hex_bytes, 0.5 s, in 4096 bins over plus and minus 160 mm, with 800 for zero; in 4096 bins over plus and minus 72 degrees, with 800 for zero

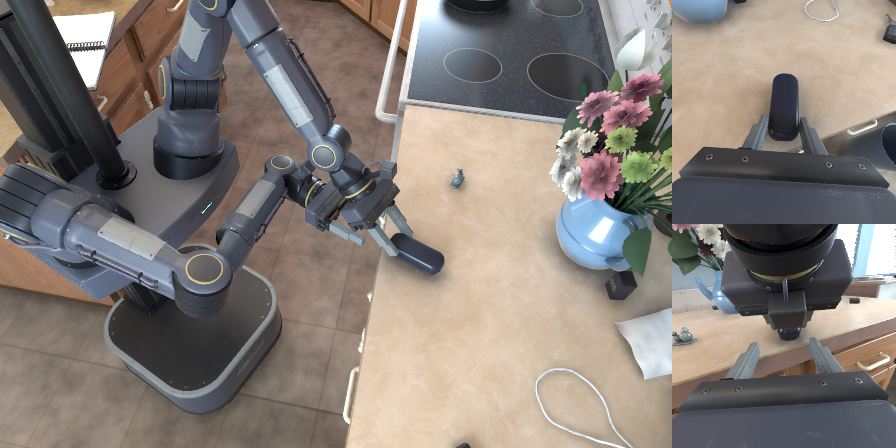R 69 769 581, 83 5 -55, -55 0 -83, 72. L 123 754 533, 59 69 -41, -57 0 -82, 44. Camera 791, 0 80 60, 100 0 0

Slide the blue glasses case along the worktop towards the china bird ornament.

7FF7FE8058008008005877C67BC7CC80D8027E978B
